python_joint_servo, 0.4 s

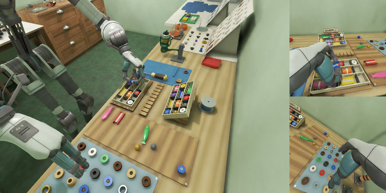R joints 26 34 3 129 30 -93 19, 583 -333 171, 0 0 -100, 100 0 0, 119, tips 21 -14 152, 30 130 154, 6 130 155. L joints 16 42 -23 130 21 -55 64, 534 129 58, 10 -52 -85, -99 -14 -4, 11, tips 24 -36 133, 27 -78 135, 9 -56 78. Torso joints 494. Base. Camera 876 -366 582, -33 60 -73, 89 45 -3
right.servo_j([0.455, 0.601, 0.045, 2.258, 0.528, -1.620, 0.339])
right.gripper.move(0.119)
right.move_thumb(0.021, -0.014, 0.152)
right.move_index(0.030, 0.130, 0.154)
right.move_middle(0.006, 0.130, 0.155)
left.servo_j([0.275, 0.735, -0.402, 2.265, 0.375, -0.958, 1.108])
left.gripper.move(0.011)
left.move_thumb(0.024, -0.036, 0.133)
left.move_index(0.027, -0.078, 0.135)
left.move_middle(0.009, -0.056, 0.078)
torso.move(0.494)
base.move(0.000, 0.000, 0.000)

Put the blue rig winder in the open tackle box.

right.servo_j([0.457, 0.601, 0.046, 2.258, 0.529, -1.621, 0.339])
left.servo_j([0.261, 0.746, -0.420, 2.233, 0.367, -0.894, 1.097])
left.gripper.move(0.000)
left.move_thumb(0.025, -0.041, 0.132)
left.move_index(0.027, -0.073, 0.133)
